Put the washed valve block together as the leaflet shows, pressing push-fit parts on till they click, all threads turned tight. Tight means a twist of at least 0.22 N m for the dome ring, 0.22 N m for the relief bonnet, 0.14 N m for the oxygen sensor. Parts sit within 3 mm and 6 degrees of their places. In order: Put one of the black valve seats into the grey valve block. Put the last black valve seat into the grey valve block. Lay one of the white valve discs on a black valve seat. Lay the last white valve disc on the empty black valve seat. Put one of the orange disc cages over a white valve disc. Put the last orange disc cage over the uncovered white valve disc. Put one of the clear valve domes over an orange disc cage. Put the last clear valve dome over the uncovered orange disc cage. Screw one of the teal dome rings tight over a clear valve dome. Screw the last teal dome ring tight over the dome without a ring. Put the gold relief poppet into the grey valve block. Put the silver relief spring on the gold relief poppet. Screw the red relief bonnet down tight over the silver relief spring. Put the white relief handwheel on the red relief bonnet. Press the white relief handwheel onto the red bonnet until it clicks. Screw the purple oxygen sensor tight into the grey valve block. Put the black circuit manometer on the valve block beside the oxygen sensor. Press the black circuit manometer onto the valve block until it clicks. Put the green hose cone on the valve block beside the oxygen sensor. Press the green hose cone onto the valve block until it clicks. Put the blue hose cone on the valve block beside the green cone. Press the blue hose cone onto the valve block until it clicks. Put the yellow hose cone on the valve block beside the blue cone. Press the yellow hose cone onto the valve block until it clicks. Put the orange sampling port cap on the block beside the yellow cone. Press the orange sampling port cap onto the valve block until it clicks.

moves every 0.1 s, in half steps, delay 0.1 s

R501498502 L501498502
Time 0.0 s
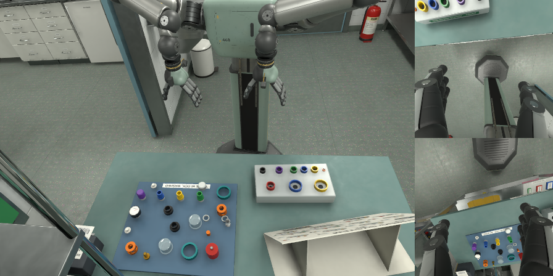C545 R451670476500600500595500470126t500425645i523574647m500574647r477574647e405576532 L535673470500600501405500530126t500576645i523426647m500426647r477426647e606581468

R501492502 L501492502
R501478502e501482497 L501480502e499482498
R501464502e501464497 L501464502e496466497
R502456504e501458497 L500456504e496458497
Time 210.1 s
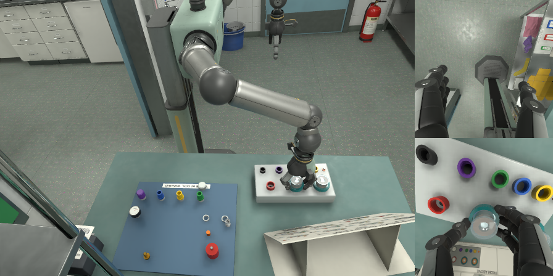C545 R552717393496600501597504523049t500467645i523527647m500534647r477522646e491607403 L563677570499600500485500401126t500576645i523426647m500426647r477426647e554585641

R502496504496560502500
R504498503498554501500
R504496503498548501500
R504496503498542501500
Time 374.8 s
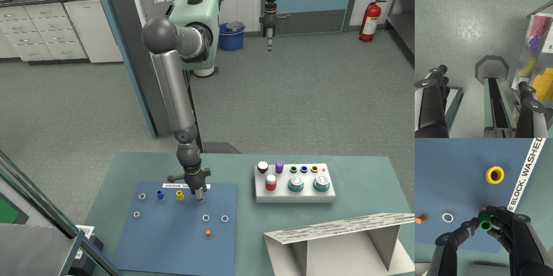C545 R462721394500600500481500598017t500484644i523513645m500519647r477512645e455581433 L559677591499600500487500401126t500576645i523426647m500426647r477426647e548585662

R543468511
R568468517t500506498i500499500m500491497r500499500
R593466522501500502500
R609462524
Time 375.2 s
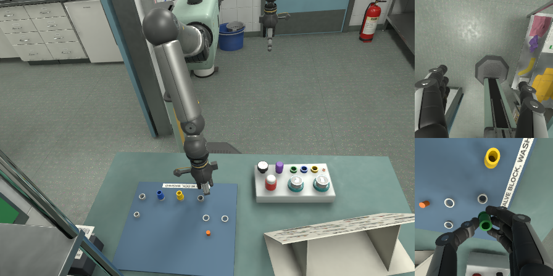C545 R471715396500600500481500598017t500484644i523512645m500519647r477512645e457576436 L559677591499600500487500401126t500576645i523426647m500426647r477426647e548585662

R617460526
R619458527
R619458527e546492505
R618458526
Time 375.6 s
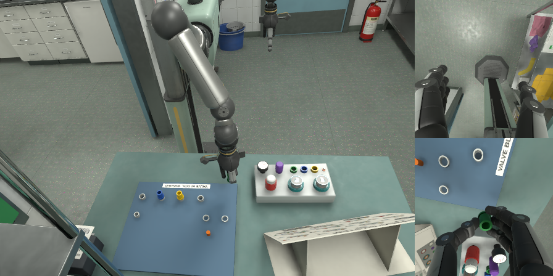C545 R497707401500600500482500598017t500484644i523512645m500519647r477511645e464573437 L559677591499600500487500401126t500576645i523426647m500426647r477426647e548585661

R618460526
R623464526
R626480527e578514496
R624498528e590522497
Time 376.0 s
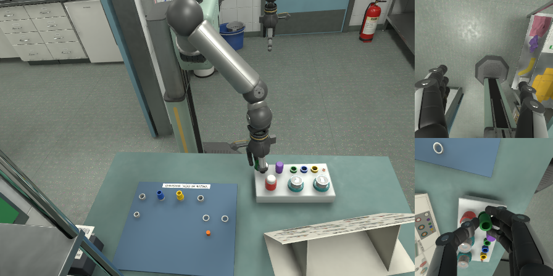C545 R524699406500600500482500598017t500484644i523512645m500519647r477511645e475573437 L559677591499600500487500401126t500576645i523426647m500426647r477426647e548585661

R614512526e584530495
R597520523e567544488
R568528517e550544485
R541534512e541536489
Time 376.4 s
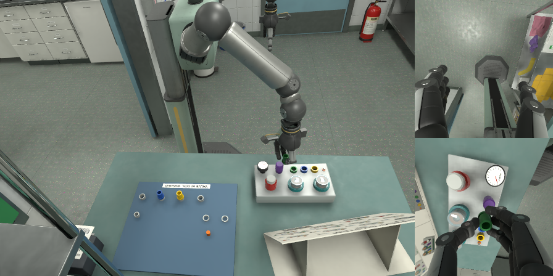C545 R549701411500600501482499598017t500484644i523512645m500519647r477511645e493579436 L559677591499600500487500401126t500576645i523426647m500426647r477426647e548585661

R520530506e531526494
R506522504t500505499m500490497e518520496
R499510503e507510497
Re506504499
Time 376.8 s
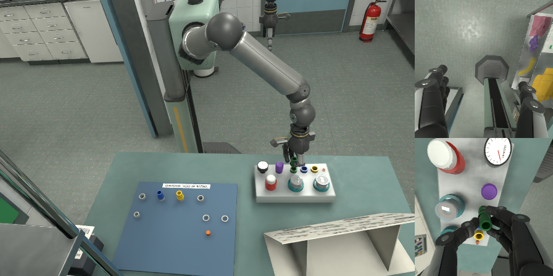C545 R555708412500600501482499598017t500484644i523512645m500519647r477511645e499585435 L559677591499600500487500401126t500576645i523426647m500426647r477426647e548585662

Rm500492497
Rt500503499i500501500m500493498r500501500
Rt500502499
R499498503t500501500i500502501m500494499r500502501
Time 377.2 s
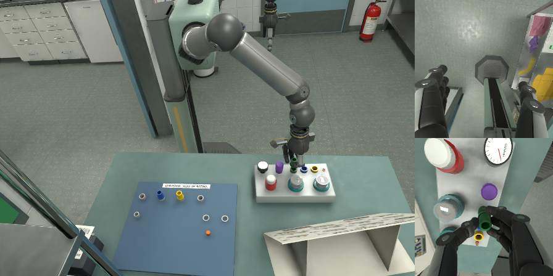C545 R555709412500600501482500598017t500484645i523512645m500518647r477511645e499585434 L559677591499600500487500401126t500576645i523426647m500426647r477426647e548585662

hold
R499498503498500501500t500504499i500500501m500493498
R496496502t500504499m500494498
Rt500503499i500501500m500495498
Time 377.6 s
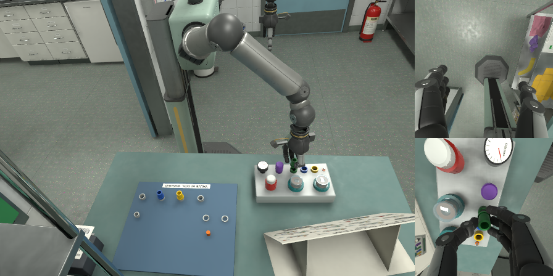C545 R555709412500600500482500598018t500482645i523513646m500518647r477513646e499585435 L559677591499600500487500401126t500576645i523426647m500426647r477426647e548585662

R498498501t500502499m500496499r500501500
R500500500504500498500
R502504499508500498500
R499506498m500496499
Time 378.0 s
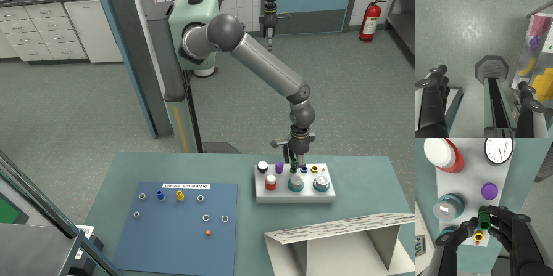C545 R555709412500600502482499598018t500482645i523514646m500518647r477513646e499585434 L559677591499600500487500401126t500576645i523426647m500426647r477426647e548585662

R498508501m500495498
R499506503t500503499
R500506504t500504499i500499500r500499500
R499508503t500505498m500495498
